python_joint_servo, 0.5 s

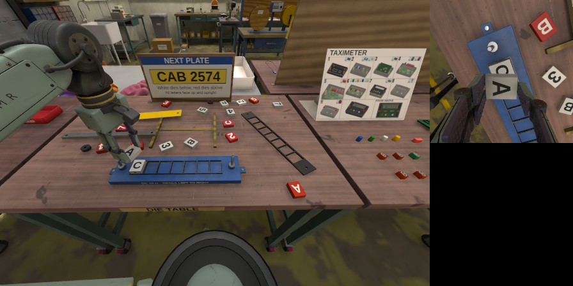R joints -102 112 63 112 -121 -105 -89, 522 242 116, 0 1 -100, 94 -35 -1, 46. Torso joints 549. Base. Head 0 45. Camera 237 0 422, 71 0 -71, 0 -100 0
arm.servo_j([-1.780, 1.949, 1.101, 1.963, -2.107, -1.829, -1.558])
arm.gripper.move(0.046)
torso.move(0.549)
base.move(0.000, 0.000, 0.000)
head.move(-0.002, 0.783)

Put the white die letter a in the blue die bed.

arm.servo_j([-1.774, 1.928, 1.164, 2.109, -2.091, -1.709, -2.026])
arm.gripper.move(0.035)
